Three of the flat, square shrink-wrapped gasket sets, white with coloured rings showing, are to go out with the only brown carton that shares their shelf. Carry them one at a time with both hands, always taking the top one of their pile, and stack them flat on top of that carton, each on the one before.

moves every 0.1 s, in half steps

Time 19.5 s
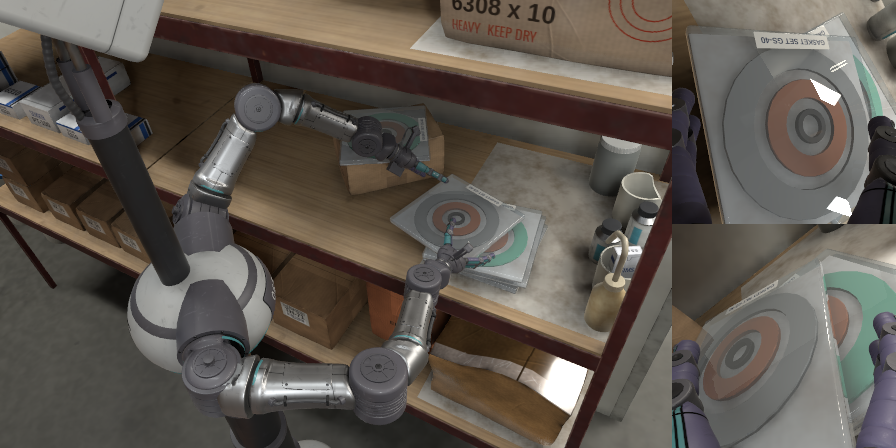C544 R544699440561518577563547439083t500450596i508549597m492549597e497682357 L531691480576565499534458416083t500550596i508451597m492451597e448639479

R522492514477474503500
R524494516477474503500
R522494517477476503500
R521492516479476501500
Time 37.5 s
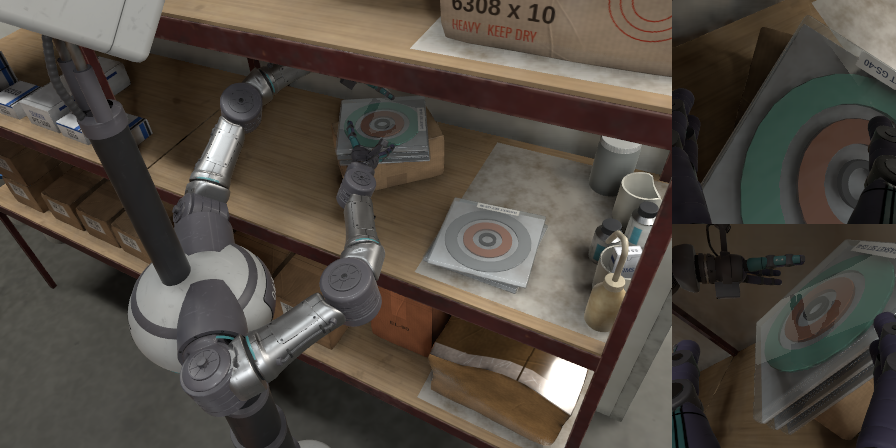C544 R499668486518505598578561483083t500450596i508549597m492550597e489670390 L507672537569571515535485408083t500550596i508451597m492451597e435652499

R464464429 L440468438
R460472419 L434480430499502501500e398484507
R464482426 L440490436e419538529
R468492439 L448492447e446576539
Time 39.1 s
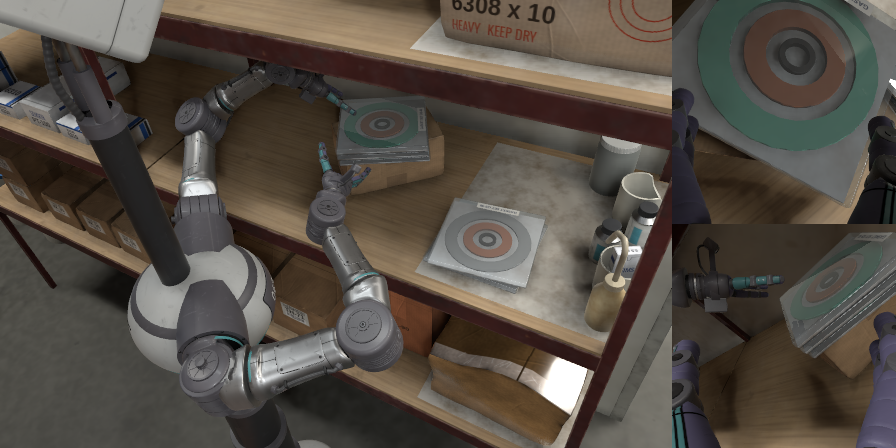C544 R487662462518505598578561483083t500450596i508549597m492550597e496668367 L487667518569571514535485407083t500550596i508451597m492451597e409663507

hold
hold
hold
hold
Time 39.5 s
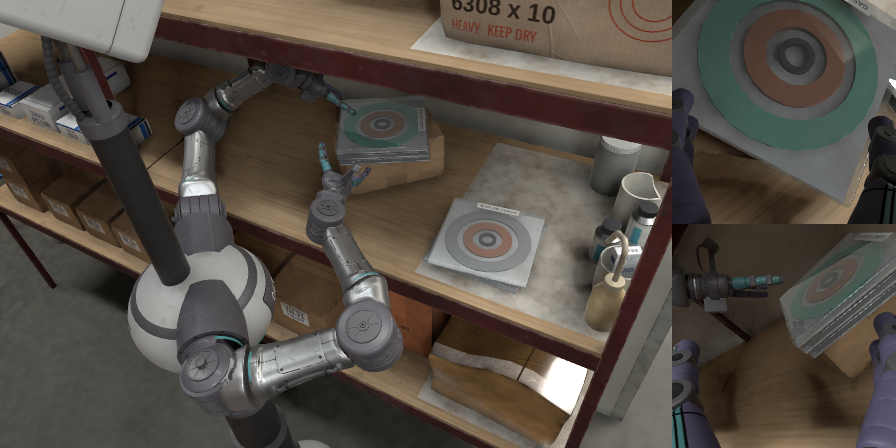C544 R487662462518505598578561483083t500450596i508549597m492550597e496668367 L487667518569571514535485407083t500550596i508451597m492451597e409663507

done
